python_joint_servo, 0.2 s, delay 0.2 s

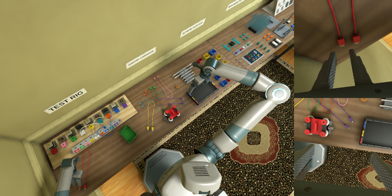R joints -5 124 16 113 124 -85 27, 439 -459 404, 0 0 -100, 0 -100 0, 128. L joints 100 69 -127 93 83 -95 -14, 428 635 73, -44 35 -83, -63 -78 0, 30. Torso joints 694. Base. Camera 245 124 1353, 32 -24 -92, -59 -81 0
right.servo_j([-0.094, 2.158, 0.278, 1.966, 2.170, -1.485, 0.479])
right.gripper.move(0.128)
left.servo_j([1.746, 1.202, -2.218, 1.629, 1.456, -1.656, -0.250])
left.gripper.move(0.030)
torso.move(0.694)
base.move(0.000, 0.000, 0.000)

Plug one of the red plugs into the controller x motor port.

left.servo_j([1.728, 1.197, -2.218, 1.623, 1.449, -1.636, -0.246])
